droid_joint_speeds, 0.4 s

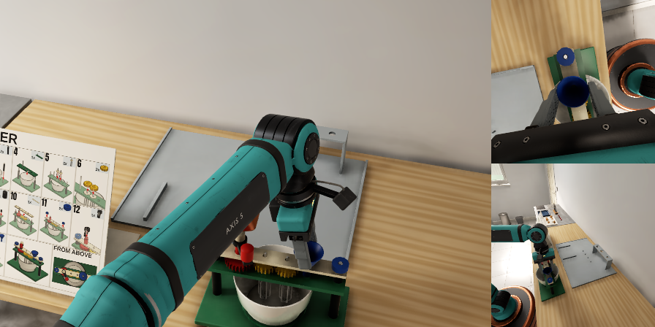R joints 12 -15 107 -11 84 -107, 498 -140 1034, 2 -21 -98, -100 -10 0, 50. Base. Camera -219 -282 1801, 74 26 -62, 33 -94 0

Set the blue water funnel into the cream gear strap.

[0.01, 0.01, -0.01, 0.02, 0.01, -0.02, 0.44, 0.000, 0.000, 0.000]
